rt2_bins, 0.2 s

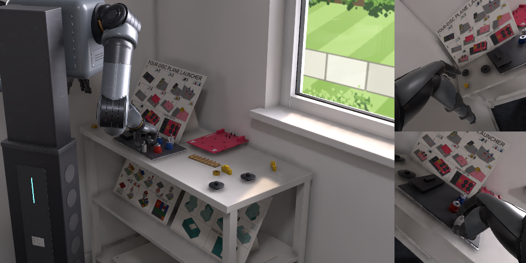R 335 -156 36, 17 15 -97, 93 -36 10, 22, tips 17 28 124, 25 66 125, 6 66 124, -13 41 59. L 419 180 194, 0 0 -100, -94 34 0, 96, tips 17 13 122, 29 -106 123, 6 -107 125, -18 -107 121. Base. Camera -1542 -1036 849, 89 31 -34, 33 -94 0

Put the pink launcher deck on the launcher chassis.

0 128 128 128 128 128 128 184 128 128 128 128 127 128 128 128 128 128 127 131 128 128 128 128 128 128 0 128 128 128 128 128 128 128 128 128 128 128 128 128 128 128
